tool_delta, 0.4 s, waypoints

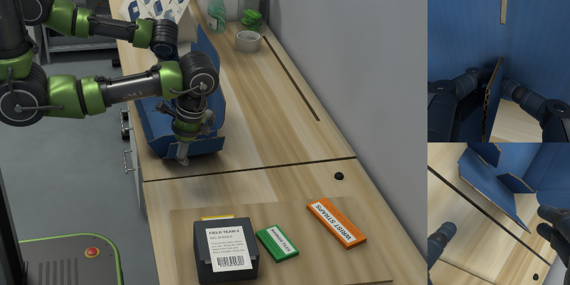R -14 790 1074, 12 81 58, 43 -57 70, 92, tips 0 -58 145, 12 51 147, -12 52 147. L -64 905 1410, 27 95 -14, -23 21 95, 0, tips 0 8 141, 12 -6 143, -12 -6 145. Base. Camera 922, 2 60 80, 100 -3 0

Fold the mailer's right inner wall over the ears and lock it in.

R531419533492472566496t500504501i500500500m500501500 L506502510500500500500t500481490i500518493m500519490 B500500500
